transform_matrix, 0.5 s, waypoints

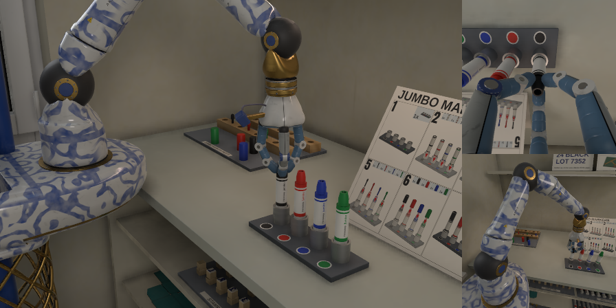R 351 -363 130, 1 -3 -100, 53 85 -2, 11, tips 0 -14 145, 10 6 145, -13 7 145. Base. Camera -291 -1138 522, 53 78 -34, 83 -56 -1
matrix: -0.847 0.532 0.007 0.351 0.532 0.846 -0.027 -0.363 -0.020 -0.019 -1.000 0.130; gripper: 0.011; thumb: 0.000 -0.014 0.145; index: 0.010 0.006 0.145; middle: -0.013 0.007 0.145
base: 0.000 0.000 0.000

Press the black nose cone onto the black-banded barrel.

matrix: -0.847 0.532 0.004 0.351 0.532 0.847 -0.024 -0.363 -0.017 -0.018 -1.000 0.132; gripper: 0.016; thumb: 0.000 -0.017 0.145; index: 0.013 0.008 0.145; middle: -0.015 0.008 0.146
